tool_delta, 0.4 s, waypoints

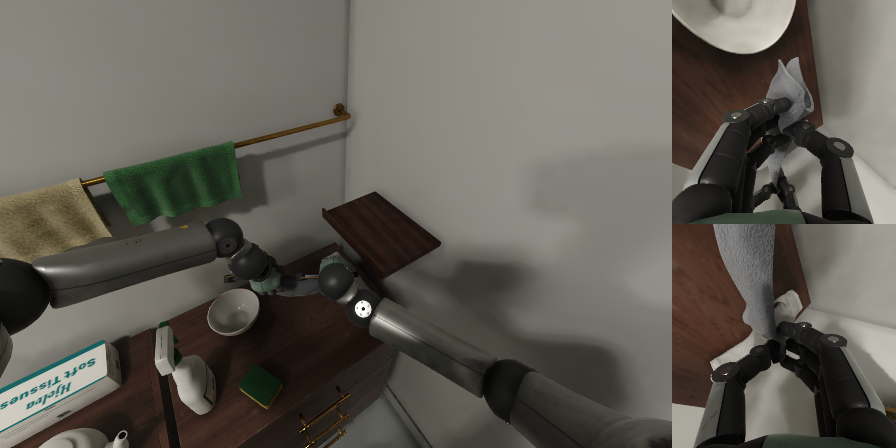R -5 646 503, -2 74 67, -10 -67 73, 4, tips 0 -13 144, 23 3 145, 0 8 147, -23 1 144. L -174 645 475, 3 89 45, -12 -44 89, 3, tips 0 9 143, 23 -2 145, 0 -11 148, -23 2 145. Base. Head -8 42. Camera 807, 0 67 74, 100 0 0

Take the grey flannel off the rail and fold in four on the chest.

R495362512526512500496t500507497i500500500m500493497r500500500 L500372549523504498499t500496498i500501499m500509497r500500500 B500500500
